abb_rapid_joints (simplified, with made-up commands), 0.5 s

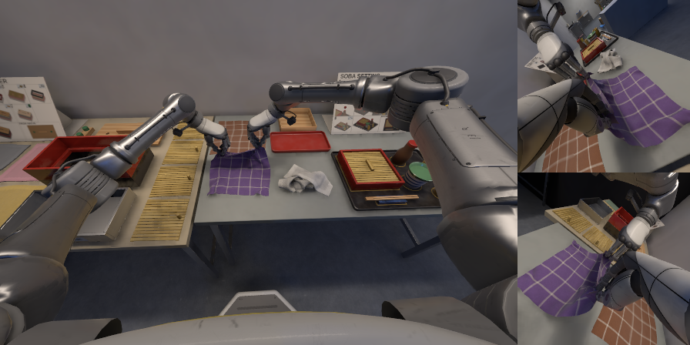R joints 85 39 -87 80 119 -46 -47, 701 -32 954, 4 0 -100, 0 100 0, 0, tips 18 44 133, 24 59 135, 6 52 134, -11 52 132. L joints 53 37 -40 84 87 -77 -48, 694 132 928, 3 0 -100, 0 100 0, 0, tips 18 -47 133, 25 -62 136, 7 -60 135, -11 -54 131. Torso joints 758. Base. Head -3 50. Camera 135 -3 1452, 64 -3 -77, -5 -100 0
T_ROB_R: MoveAbsJ [84.6,39.4,-86.8,80.2,119.4,-45.6,-47.1], v10, fine, tool0;
T_ROB_R: g_MoveTo 0.0;
T_ROB_R: Set_thumb [17.6,44.3,133.3];
T_ROB_R: Set_index [24.5,59.2,135.1];
T_ROB_R: Set_middle [5.9,52.2,133.8];
T_ROB_R: Set_ring [-11.3,52.3,131.7];
T_ROB_L: MoveAbsJ [53.5,37.3,-39.8,84.1,87.2,-76.9,-47.6], v10, fine, tool0;
T_ROB_L: g_MoveTo 0.0;
T_ROB_L: Set_thumb [18.1,-47.1,132.8];
T_ROB_L: Set_index [24.8,-61.9,135.7];
T_ROB_L: Set_middle [7.0,-59.8,135.5];
T_ROB_L: Set_ring [-11.3,-54.5,131.2];
Set_torso [758.0];
Set_base [0.0,0.0,0.0];
Set_head [-2.9,50.0];

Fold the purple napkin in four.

T_ROB_R: MoveAbsJ [84.7,41.6,-88.8,86.7,116.9,-41.8,-43.0], v60, fine, tool0;
T_ROB_R: Set_thumb [18.6,55.3,129.3];
T_ROB_R: Set_index [23.1,51.4,132.6];
T_ROB_R: Set_middle [5.9,51.4,133.4];
T_ROB_R: Set_ring [-11.3,53.1,131.7];
T_ROB_L: MoveAbsJ [51.3,38.7,-39.7,88.8,86.4,-76.3,-45.3], v40, fine, tool0;
T_ROB_L: Set_thumb [19.1,-57.5,128.7];
T_ROB_L: Set_index [23.1,-51.8,131.9];
T_ROB_L: Set_middle [6.6,-55.0,133.2];
T_ROB_L: Set_ring [-11.3,-54.4,131.2];
Set_base [0.0,-0.1,0.0];
Set_head [-2.8,50.0];
